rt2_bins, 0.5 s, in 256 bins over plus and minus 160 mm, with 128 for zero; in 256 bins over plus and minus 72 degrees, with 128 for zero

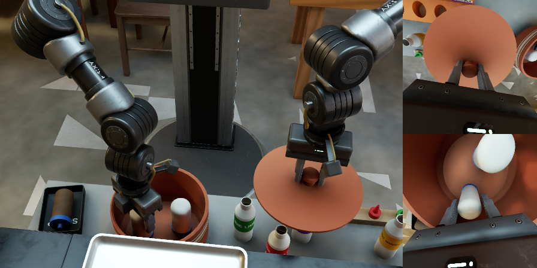R 577 -73 83, 0 0 -100, 65 76 0, 52. L 544 272 239, 0 0 -100, -11 -99 0, 33. Base. Camera 1115 124 963, -67 -8 -74, -11 99 0

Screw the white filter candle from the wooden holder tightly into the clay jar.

0 128 127 128 128 128 129 245 128 128 128 128 128 128 255 128 128 128
